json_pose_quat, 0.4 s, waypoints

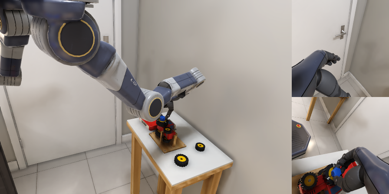R 534 -103 125, 0 0 -100, -41 91 0, 13, tips 16 32 124, 24 62 126, 6 58 124, -10 43 56, -22 42 51. L 307 420 435, 55 -35 -76, -58 -81 -5, 96, tips 15 12 123, 21 -106 124, 4 -106 125, -13 -107 122, -28 -104 102. Base. Camera -68 -590 579, 64 64 -42, 73 -69 5
{"right": {"position": [0.534, -0.103, 0.125], "rotation": [0.001, -0.208, 0.978, 0.000], "gripper": 0.013, "thumb": [0.016, 0.032, 0.124], "index": [0.024, 0.062, 0.126], "middle": [0.006, 0.058, 0.124], "ring": [-0.010, 0.043, 0.056], "little": [-0.022, 0.042, 0.051]}, "left": {"position": [0.307, 0.420, 0.435], "rotation": [0.085, 0.890, -0.295, 0.337], "gripper": 0.096, "thumb": [0.015, 0.012, 0.123], "index": [0.021, -0.106, 0.124], "middle": [0.004, -0.106, 0.125], "ring": [-0.013, -0.107, 0.122], "little": [-0.028, -0.104, 0.102]}, "base": [0.000, 0.000, 0.000]}

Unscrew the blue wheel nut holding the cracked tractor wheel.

{"right": {"position": [0.535, -0.103, 0.126], "rotation": [0.000, -0.279, 0.960, 0.000], "gripper": 0.019, "thumb": [0.015, 0.028, 0.124], "index": [0.025, 0.065, 0.126], "middle": [0.006, 0.061, 0.124], "little": [-0.021, 0.042, 0.050]}}
